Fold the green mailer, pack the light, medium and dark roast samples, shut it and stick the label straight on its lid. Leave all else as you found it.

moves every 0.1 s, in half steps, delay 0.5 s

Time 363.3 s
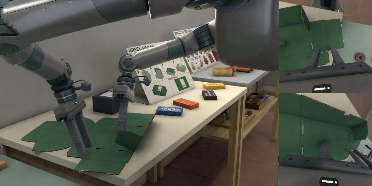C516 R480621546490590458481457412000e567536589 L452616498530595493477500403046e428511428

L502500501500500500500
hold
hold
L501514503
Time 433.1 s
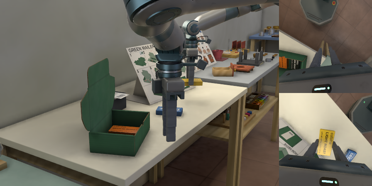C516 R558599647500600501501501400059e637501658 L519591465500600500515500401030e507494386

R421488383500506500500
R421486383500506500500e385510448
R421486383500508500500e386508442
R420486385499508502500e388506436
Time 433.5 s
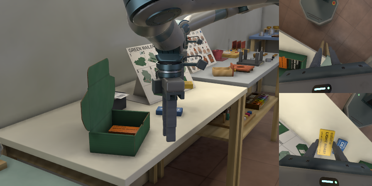C516 R545597630500600500497500400059e620503655 L519591465500600500515500401030e507494386

R420488385499508502500
R420488385499506502500
R420486385499506502500
R420486385500508500500
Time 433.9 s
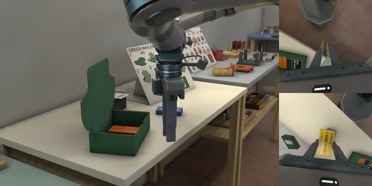C516 R530595608500600500492500400059e601506648 L519591465500600500515500401030e507494386

R422486386500508500500e401504403
R422488386499508502500e405502398
R422486386501508503500e413500395
R422488386501508503500e416504385
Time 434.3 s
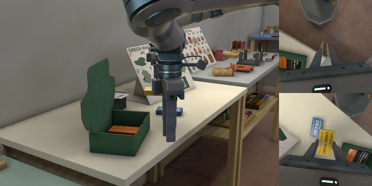C516 R515594588500600500487500401059e583507637 L519591465500600500515500401030e507494386

R423496389499506502500e425508383
R435530405499506502500
R450566427
R473596457
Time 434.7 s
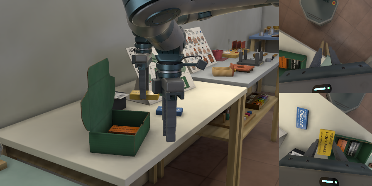C516 R501592568501600500483500402059e566508621 L519591465500600500515500401030e507493386

R489606482
R499594497
R503572503
R504540502
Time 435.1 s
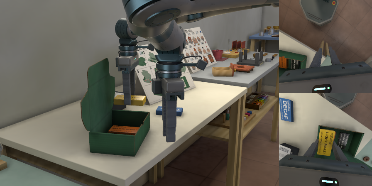C516 R489591551500600500479500402059e553509602 L519591465500600500515500401030e507493386

Re498506490
hold
hold
R504498502500502500500
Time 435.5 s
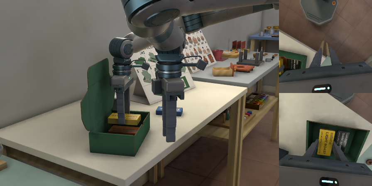C516 R484607543501600500478500403059e551520591 L519591465500600500515500401030e506494387

hold
hold
hold
hold
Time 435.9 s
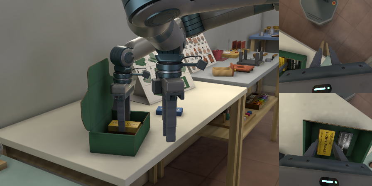C516 R484614543500600500478500403059e551522590 L519591465500600500515500401030e507493386

hold
R505498504
hold
hold
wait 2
